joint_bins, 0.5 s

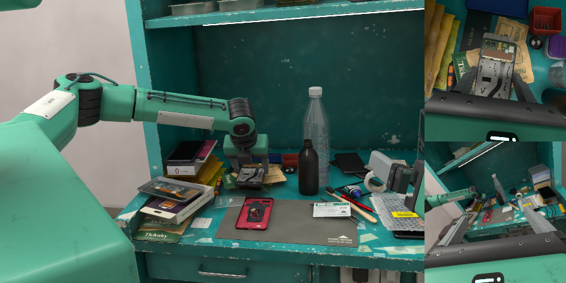R joints 42 40 -25 135 -114 51 24, 515 -76 309, 52 85 -13, 81 -53 -24, 110. L joints 99 61 -114 81 66 -64 -104, 706 573 54, 36 37 -86, 72 -69 1, 70. Torso joints 493. Camera 96 -348 516, 45 83 -32, 86 -50 -9

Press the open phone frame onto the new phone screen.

128 128 128 128 128 128 128 255 121 122 131 108 139 134 113 120 128
